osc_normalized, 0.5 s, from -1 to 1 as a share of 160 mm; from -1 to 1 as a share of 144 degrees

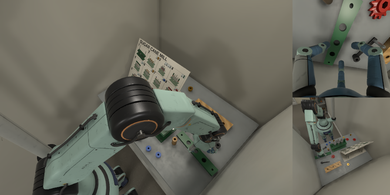R 495 -203 910, 6 -1 -100, 97 -22 6, 65, tips 0 -41 146, 33 19 146, -38 22 147. Base. Camera 193 -245 1659, 32 48 -82, 77 -63 -7

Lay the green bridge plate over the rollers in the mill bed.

[-0.003, 0.000, -0.076, -0.001, 0.017, 0.049, -0.03, 0.000, -0.006, -0.001, 0.018, 0.010, -0.001, 0.000, 0.000, 0.000, 0.000, 0.000, 0.000]
